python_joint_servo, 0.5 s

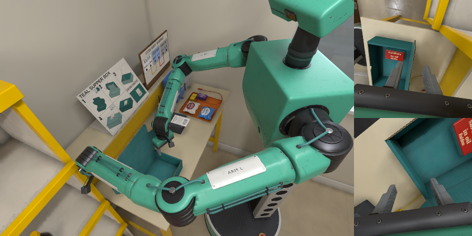R joints 64 32 -96 97 64 -73 121, 532 -118 997, 2 1 -100, 78 63 2, 69. L joints 82 15 -95 51 96 -78 -85, 755 109 1134, -6 -12 -99, 87 -49 0, 40. Torso joints 913. Base. Camera 446 530 1931, 0 -69 -73, -100 7 -6
right.servo_j([1.119, 0.561, -1.677, 1.694, 1.116, -1.270, 2.115])
right.gripper.move(0.069)
left.servo_j([1.423, 0.258, -1.660, 0.887, 1.669, -1.361, -1.477])
left.gripper.move(0.040)
torso.move(0.913)
base.move(0.000, 0.000, 0.000)

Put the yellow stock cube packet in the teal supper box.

right.servo_j([1.063, 0.871, -1.697, 1.922, 1.040, -1.210, 2.328])
left.servo_j([1.423, 0.257, -1.659, 0.885, 1.669, -1.361, -1.478])
